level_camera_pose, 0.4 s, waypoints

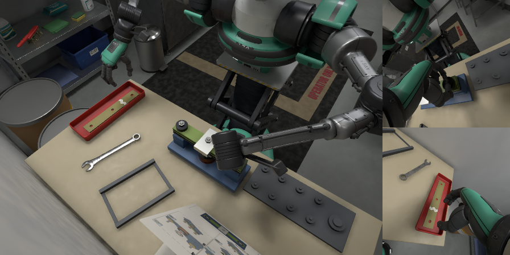R -273 589 669, 1 100 0, -75 1 -67, 54, tips 15 12 125, 24 81 125, 7 81 125, -10 40 66, -22 39 60. L 110 589 328, -2 100 0, -41 0 -91, 4, tips 20 -33 106, 20 -59 108, 7 -45 63, -10 -43 56, -22 -42 51. Base. Camera 1542, -2 80 60, 100 3 0
R432647417501600500425501433054t500500500i500500500m500500500r500500500l500500500 L527647332498600500459500409004t500500500i500500500m500500500r500500500l500500500 B500500500

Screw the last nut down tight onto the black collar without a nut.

Rt500501500r500500499 L527647332500600500463500407006t500502500i500499500l501501500
